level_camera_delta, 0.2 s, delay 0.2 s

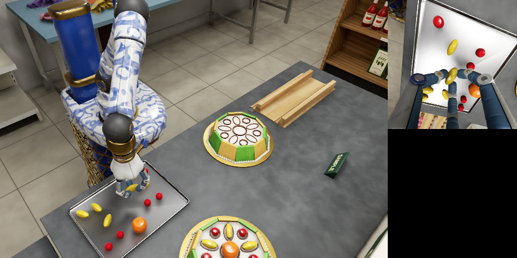R -182 759 537, 0 100 1, 54 1 -84, 20, tips 0 -18 147, 15 9 146, -15 9 146. Base. Camera 1675, 1 69 73, 100 -1 0

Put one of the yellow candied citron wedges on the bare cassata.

R566457563499521501485t500506498i495497497m506496497 B500500500
